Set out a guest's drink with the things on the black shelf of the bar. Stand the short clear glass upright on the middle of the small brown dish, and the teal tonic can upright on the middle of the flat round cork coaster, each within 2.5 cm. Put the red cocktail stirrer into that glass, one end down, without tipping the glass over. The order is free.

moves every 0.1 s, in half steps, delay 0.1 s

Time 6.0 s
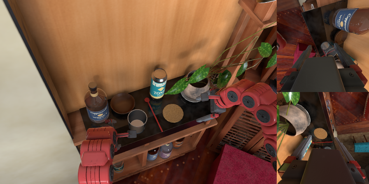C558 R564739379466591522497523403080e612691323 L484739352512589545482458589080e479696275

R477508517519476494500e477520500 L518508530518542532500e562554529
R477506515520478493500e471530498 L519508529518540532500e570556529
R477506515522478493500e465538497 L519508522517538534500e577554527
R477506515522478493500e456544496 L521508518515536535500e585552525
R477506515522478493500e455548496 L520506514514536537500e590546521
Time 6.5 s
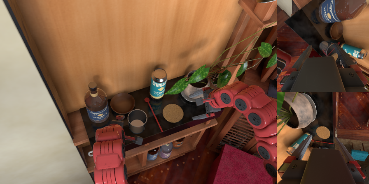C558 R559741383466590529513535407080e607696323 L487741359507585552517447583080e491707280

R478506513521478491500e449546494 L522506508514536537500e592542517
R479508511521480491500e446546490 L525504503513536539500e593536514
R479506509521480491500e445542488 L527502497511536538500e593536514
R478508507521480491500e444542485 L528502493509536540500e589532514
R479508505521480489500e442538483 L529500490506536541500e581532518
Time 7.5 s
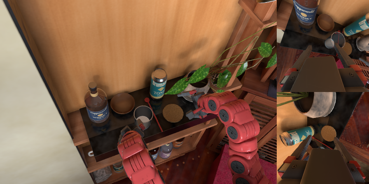C558 R551744387466583543543555428080e587712317 L497743359496578563577462552080e523720285

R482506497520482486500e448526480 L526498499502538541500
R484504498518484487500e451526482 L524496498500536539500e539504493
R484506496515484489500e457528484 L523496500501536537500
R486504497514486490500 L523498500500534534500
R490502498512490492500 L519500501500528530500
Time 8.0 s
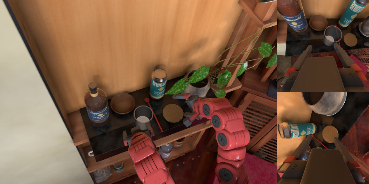C558 R547746387467580550557559443080e576718312 L503743359492575565595487527080e533721284

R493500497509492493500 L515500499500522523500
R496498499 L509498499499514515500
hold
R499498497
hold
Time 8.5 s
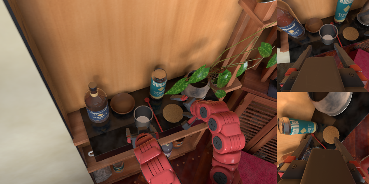C558 R546746387467579552562559448080e574719310 L505743359490574566599500515080e536722284

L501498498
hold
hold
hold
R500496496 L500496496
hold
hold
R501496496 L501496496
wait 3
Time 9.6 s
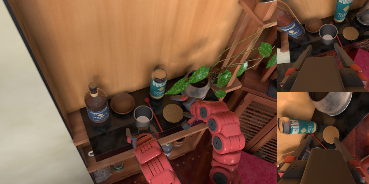C558 R546746387467579552562559448080e573719310 L505743359490574566599500515080e536722284

L518500515502504501500
L532506533502506501500
L535530560
L525552576502506501500
L510570576500504500500
L499572570
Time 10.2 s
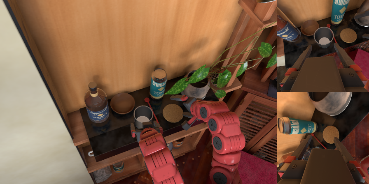C558 R546746387467579552562559448080e573719310 L510748369491574566599501512080e532725286

L494564555
L496552545
L498534529
hold
hold
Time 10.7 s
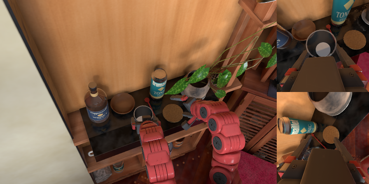C558 R546746387467579552562559448080e573719310 L510759379492574566599501511080e525729289

hold
hold
L499498497500500500460
L499498497500500500460
L499498497500500500460
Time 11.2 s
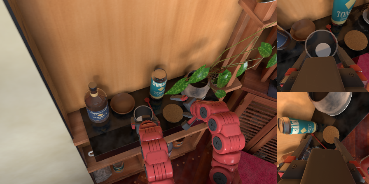C558 R546746387467579552562559448080e573719310 L509760379492574566599500511079e525729289

L501496498500500500460
L501494498500500500490
L500476500500500500490
L494456504500500500490
L478436518502498501500
L459428536500496500500
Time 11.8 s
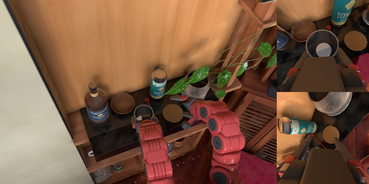C558 R546746387467579552562559448080e573719310 L509757380492575566599500511073e523726291

L436442557500492500500
L418468572500490500500
L407488576501490498500
L409496573503490499500
L423496557503490497500e450414543
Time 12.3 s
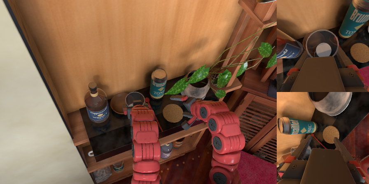C558 R546746387467579552562559448080e573719310 L496750393488575565599502516073e505709301

L440494541e475428538
Re497506507 L464492523503494497500e493454523
Re498506506 L482488513504496500500e501470515
hold
L499494497
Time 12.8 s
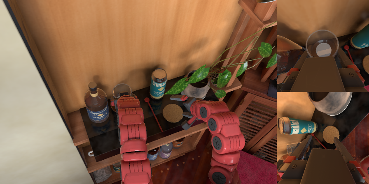C558 R546746387467579552562559448080e573719310 L487750400487575565598500520073e501700305

R499496497
L501496496
R499498497
L501506496
R501498496 L501524496499500502500
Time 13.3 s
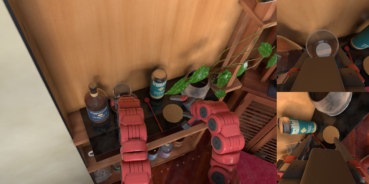C558 R546746387467579552562559448080e573719311 L487749400486574566598500521073e502700305

L504540495
L504550495
L504544495
hold
hold
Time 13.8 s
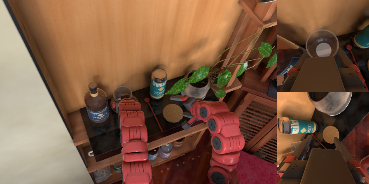C558 R546746387467579552562559448080e572719310 L487756400486574566598501521073e502705305

L500502494
hold
hold
R501496498500500500460 L500498496500500500510
R501496498500500500460
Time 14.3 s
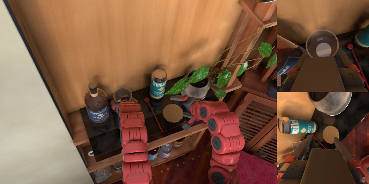C558 R546746387467579552562559448080e572719310 L487758400486574565598501521073e502706305

R501498498500500500460
R501498498500500500464 L502498494
hold
hold
R499498497503500499500 L500494494
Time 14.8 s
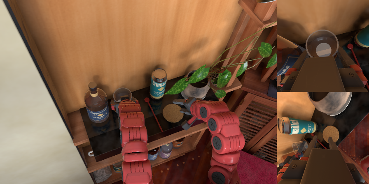C558 R546746387467579552562559448038e573719311 L487758400486574565598501521080e502705305

R494498498506494496500 L505480481
R488502498510488491500e484516498 L507460464
R480504497514480486500e478520496 L514436441e491526456
R475506497520476482500 L513416426
R471506498523472479500 L497416405500496500500
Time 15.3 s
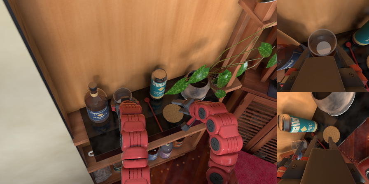C558 R544747387468578553566559454038e571721310 L488754396485574565598501521080e502709302

R470508500526470476500 L473424390500492500500
R468510499527468474500 L443448378500486500500
R466510500528468472500 L417470375501480498500
R466508500528468470500 L401486376501476498500
R464508499526468469500 L394494377500474500500
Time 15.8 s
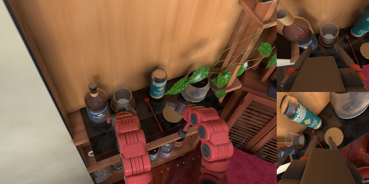C558 R538749387468574559582552478038e565725306 L482741376482573566597501526080e506716290

R464510499526468469500 L393498376500474500500
R466510500526468469500 L393500376499474502500
R466510500526468469500 L395498382501474503500
R468510499527470467500 L401498388503476503500e489516477
R466510500527470467500 L416496404503480503500e488510481
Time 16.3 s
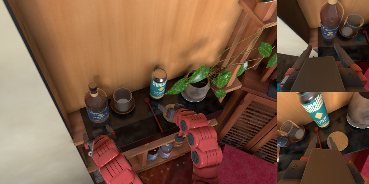C558 R531751388470570565593535506038e559729301 L461741353472572563591499541080e509721283

R468510501527472467500 L433496423503484503500e487504482
R468508501526472469500 L457496450501488503500
R470506501526474471500 L476496474
R473506498521478474500
R479504499517484478500
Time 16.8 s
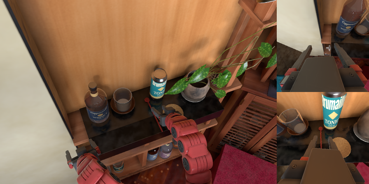C558 R524754388471564571595512529038e555734297 L449741339465571561586499551080e507723280

R486500497512488485500
R494500498
hold
R501500498500500500500
hold
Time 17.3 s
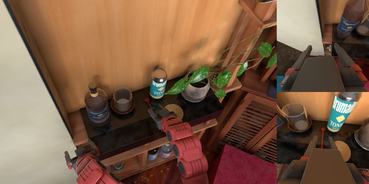C558 R522755388471561574593499537038e554736295 L448740339464571561586500551080e507723280

R501498498
hold
R499502502498500499500
R496512511491500496500
R489526524481500493500
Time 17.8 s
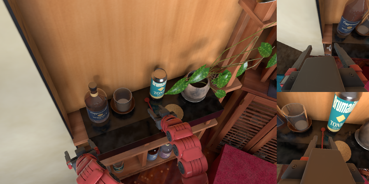C558 R521755389472562573593500537038e554736296 L448740339464571561586500551080e507723280

R482544538474500490500
R485554546470500489500 L503498499
R489560541473500492500
R497552531481502495500
R502534518
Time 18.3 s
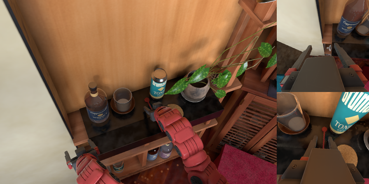C558 R518766396477576561593499536038e560727314 L448741339464571561586500551080e507723280

hold
hold
L500500500
hold
R502508501500500500461
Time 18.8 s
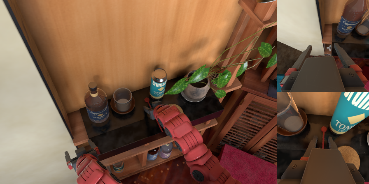C558 R518766397477576560593500536039e560726316 L448740339464571561586500551080e507723280

R502506501
R502504501
hold
hold
hold
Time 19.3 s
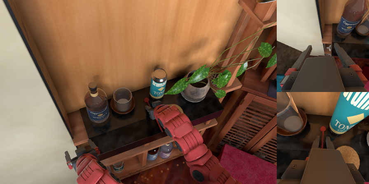C558 R518766397477576560593500536023e560726315 L448740339464571561586500551080e507723280

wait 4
R499480497506498502500
R496456492511496506500
R487428489520492514500
R477412487526490521500
R467406490533488525500
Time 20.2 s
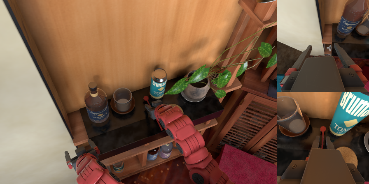C558 R517760397472571564592502538023e560728313 L448741339464571561586500551080e507723280

R463412497536486529500e499524457
R460416500538484529500e502526460
R461416502540486530500e502526467
R461414502542488531500e496534471
R460412500543490529500e493532474
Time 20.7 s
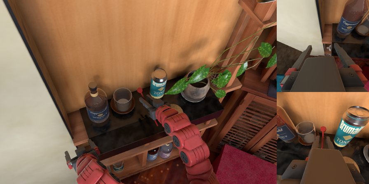C558 R509744396454548575587508548023e559732304 L448740339464571561586500551080e507723280

R460412500543490529500e497530480
R461410500545492528500e497528484
R461410500545492528500
R458410504545492528500
R453412506545492528500
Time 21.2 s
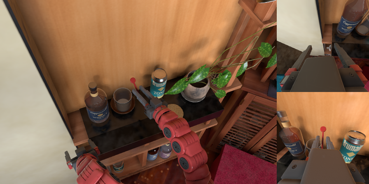C558 R501726397443513581582509556023e558737300 L448740339464571561586500551080e507723280

R448416508546492526500
R446420512546490526500
R441432514544488525500
R442450519542488524500e527468587
R445468520539486521500e515462591
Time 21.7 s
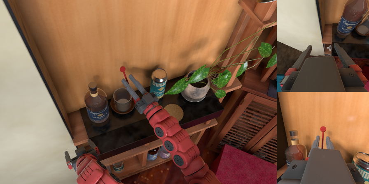C558 R489711399438479576577504564023e561737309 L448740339464571561586500551080e507723280

R456486520532488518500e501454582
R472486517525490514500e492450567 L501498498
R486488510514494509500
R498490506507498505500
hold
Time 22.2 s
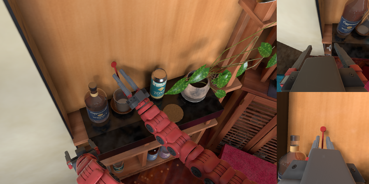C558 R483709403437463568573500568023e561729320 L448741339464571561586500551080e507723280

L501496498
hold
R501498498 L503498499
hold
R503508497
R501524496499500497500
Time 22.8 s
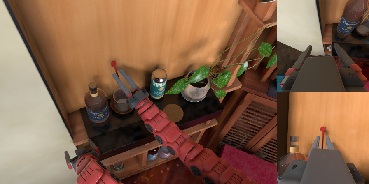C558 R483709403437462568573500568023e560729320 L448741339464571561586500551080e507723280

R501548496497500497500
R501566496494500493500
R501578496494500493500
R501582496494500493500
R501574496494500493500 L501496498
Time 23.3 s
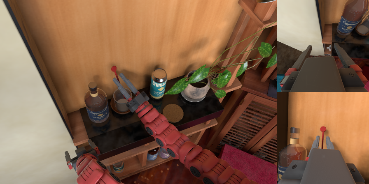C558 R483718403436465569573500568023e561732320 L448741339464571561586500551080e507723280

R503564497
R500548496495500496500
hold
R503508497
hold
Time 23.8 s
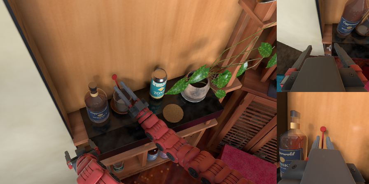C558 R483731403435470570573500568023e560735320 L448740339464571561586500551080e507723280

hold
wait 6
R503494497500500500540
R503494497500500500540
R503496497500500500540
R501496496500500500540
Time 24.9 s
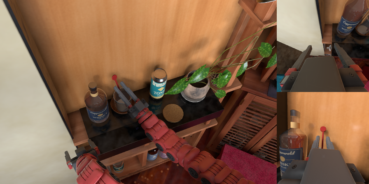C558 R483731403435470570573500568023e560735320 L448740339464571561586500551080e507723280

R501498496500500500540
R501496496500500500540
R503498497500500500540
R503496497500500500533
hold
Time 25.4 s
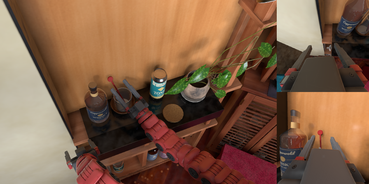C558 R483731403435470570573500568061e560735320 L448740339464571561586500551080e507723280

hold
hold
hold
R511498489500502500500
R526496471500504500500
R543496459497508497500e550528459
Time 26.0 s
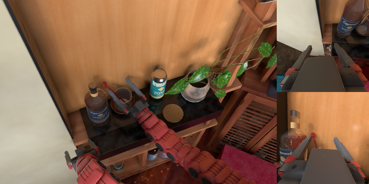C558 R483731402435470570574500568080e562737319 L448740339464571561586500551080e507723280

R555496455491512495500e553528443
R562490459489516496500e543524431
R555486467487518495500e518524423
R548486482487516495500e493528427 L501498498
R541490494487516495500e470528433
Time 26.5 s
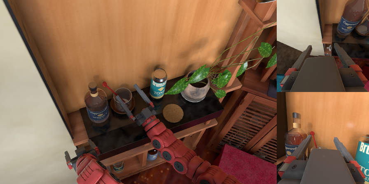C558 R492731395441476577579502562080e569742308 L448740339464571561586500551080e507723280

R537500503487514495500e456532441
R535508504486514492500e444536445 L501498498
R545514500482516491500e439532445
R563518496475518486500e445526441
R589520495468522484500
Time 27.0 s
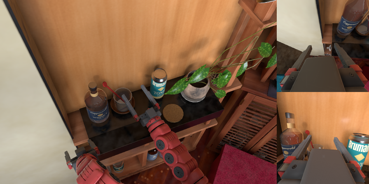C558 R498730396447486584584503554080e561747296 L448741339464571561586500551080e507723280

R613522495460520481500 L503496499
R626524500457518478500
R629526510458512476500
R620522517462508475500
R599516520470504478500
